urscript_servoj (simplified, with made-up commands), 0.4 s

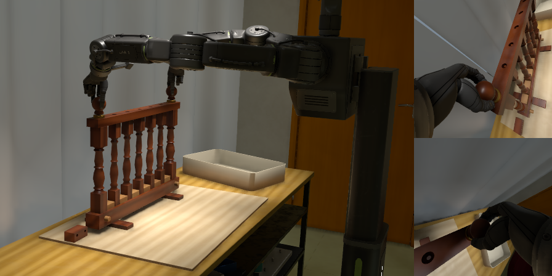R joints 102 15 -118 46 78 -79 90, 711 -236 423, -1 0 -100, 54 -84 0, 39, tips 13 13 105, 21 65 106, 5 64 106, -8 34 48, -18 34 44. L joints 95 36 -98 49 113 -55 -30, 703 258 423, 0 1 -100, -79 61 0, 39, tips 12 -13 104, 20 -64 105, 5 -65 106, -8 -34 48, -18 -35 43. Torso joints 927. Base. Camera -314 1681 658, 40 -90 -19, -91 -42 4
right: servoj([1.7818, 0.2628, -2.0615, 0.8028, 1.3683, -1.3727, 1.5704])
right: rq_move(132)
right: set_thumb([0.013, 0.013, 0.105])
right: set_index([0.021, 0.065, 0.106])
right: set_middle([0.005, 0.064, 0.106])
right: set_ring([-0.008, 0.034, 0.048])
right: set_little([-0.018, 0.034, 0.044])
left: servoj([1.6578, 0.6199, -1.7075, 0.8605, 1.9752, -0.9679, -0.5177])
left: rq_move(130)
left: set_thumb([0.012, -0.013, 0.104])
left: set_index([0.020, -0.064, 0.105])
left: set_middle([0.005, -0.065, 0.106])
left: set_ring([-0.008, -0.034, 0.048])
left: set_little([-0.018, -0.035, 0.043])
set_torso([0.927])
set_base([0.000, 0.000, 0.0000])

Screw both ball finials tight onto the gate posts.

right: servoj([1.8193, 0.5606, -1.9900, 1.1241, 1.4442, -0.9113, 0.7851])
right: rq_move(92)
right: set_thumb([0.012, 0.007, 0.104])
right: set_index([0.020, 0.071, 0.105])
right: set_middle([0.005, 0.071, 0.105])
right: set_ring([-0.008, 0.033, 0.053])
right: set_little([-0.018, 0.034, 0.047])
left: servoj([1.8838, 0.5750, -2.1076, 1.1732, 1.4326, -0.9116, 0.9591])
left: rq_move(96)
left: set_thumb([0.013, -0.007, 0.104])
left: set_index([0.019, -0.071, 0.106])
left: set_middle([0.005, -0.071, 0.106])
left: set_ring([-0.008, -0.034, 0.051])
left: set_little([-0.018, -0.034, 0.046])
set_torso([0.926])
set_base([0.000, 0.000, -0.0002])
